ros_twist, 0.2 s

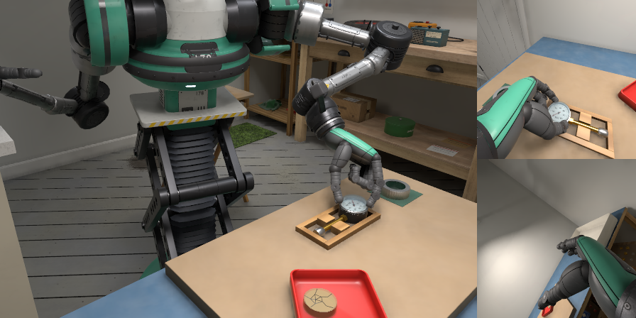R 318 -385 1099, 70 71 10, 71 -70 4, 96, tips 15 -12 123, 21 106 124, 4 106 125, -13 107 122, -28 104 102. L 523 154 882, 50 -37 -79, -59 -81 1, 25, tips 15 -19 124, 15 -73 125, 6 -45 64, -10 -43 57, -22 -42 52. Base. Camera 1026 -291 1248, -84 36 -41, 39 92 1

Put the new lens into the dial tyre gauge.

right_twist: {linear: {x: 0.000, y: 0.000, z: 0.000}, angular: {x: 0.00, y: 0.00, z: 0.00}}
right_gripper: {position: 0.096}
right_thumb: {thumb_x: 0.000, thumb_y: 0.000, thumb_z: 0.000}
right_index: {index_x: 0.000, index_y: 0.000, index_z: 0.000}
right_middle: {middle_x: 0.000, middle_y: 0.000, middle_z: 0.000}
right_ring: {ring_x: 0.000, ring_y: 0.000, ring_z: 0.000}
right_little: {little_x: 0.000, little_y: 0.000, little_z: 0.000}
left_twist: {linear: {x: 0.000, y: -0.001, z: -0.012}, angular: {x: 0.00, y: 0.00, z: 0.00}}
left_gripper: {position: 0.010}
left_thumb: {thumb_x: 0.000, thumb_y: 0.000, thumb_z: 0.000}
left_index: {index_x: 0.000, index_y: 0.000, index_z: 0.000}
left_middle: {middle_x: 0.000, middle_y: 0.000, middle_z: 0.000}
left_ring: {ring_x: 0.000, ring_y: 0.000, ring_z: 0.000}
left_little: {little_x: 0.000, little_y: 0.000, little_z: 0.000}
cmd_vel: {linear: {x: 0.000, y: 0.000}, angular: {z: 0.00}}
